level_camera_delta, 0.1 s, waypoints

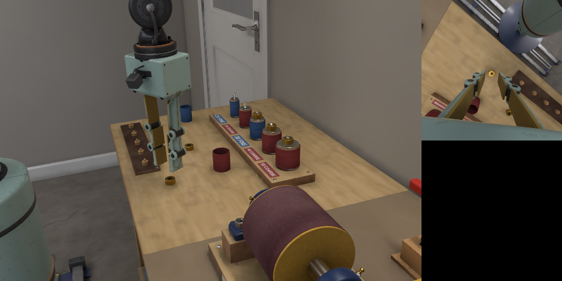R -127 431 884, -1 100 0, -74 0 67, 41. Base. Camera 1300, -3 41 91, 100 6 0

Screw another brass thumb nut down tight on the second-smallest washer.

R500539501500500500500 B500500500
